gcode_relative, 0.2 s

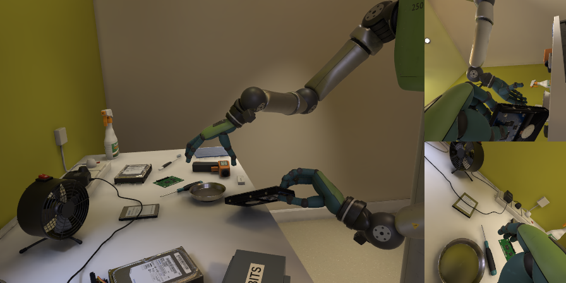R 665 -202 105, 10 -11 -99, 95 -28 13, 96, tips 15 -21 118, 21 115 119, 4 115 120, -13 116 116, -28 113 96. L 541 10 78, 86 -49 -10, 32 69 -65, 9, tips 17 -30 126, 22 -56 122, 3 -52 119, -11 -48 117, -28 -59 109. Camera 878 607 373, -25 -94 -24, -96 27 -4

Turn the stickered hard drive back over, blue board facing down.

T1 G91 G1 X-11.1 Y13.9 Z4.5 A-3.4 B1.6 C8.9 S96.0
T2 G91 G1 X0.3 Y2.1 Z-5.4 A-9.6 B7.5 C0.3 S0.0
